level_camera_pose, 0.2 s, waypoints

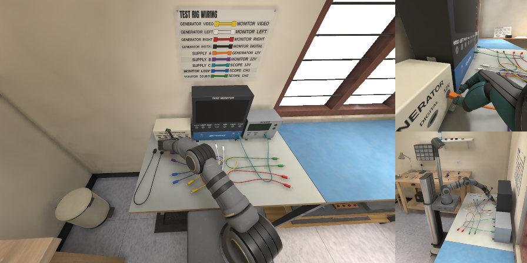R -75 667 599, -1 68 73, 100 -1 2, 0, tips 12 31 103, 13 48 106, 6 38 53. Base. Head -3 45. Camera 718, 0 71 71, 100 0 0
R481667400499568573600499502000t500500500i500500500m500500500 B500500500 E500500

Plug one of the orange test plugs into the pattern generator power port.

R481667401498568573600500503000t506534480i509463475m500499501 E499500
